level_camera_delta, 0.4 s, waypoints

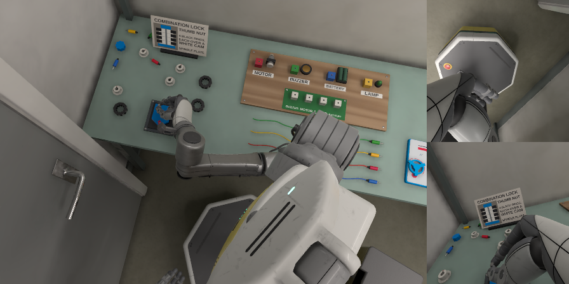R -158 1025 424, -70 63 35, 45 0 89, 0, tips 17 39 134, 18 57 135, 7 49 68, -11 46 60. L -123 1192 -97, 63 -2 78, -13 -99 9, 104, tips 9 10 133, 25 -112 135, 6 -113 135, -11 -113 131. Base. Camera 1920, 1 96 28, 100 -1 0

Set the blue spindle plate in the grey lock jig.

R500508500500498500501t501511497i502488495m500500501r500499501 L500500500500500500500m500500500 B499500500
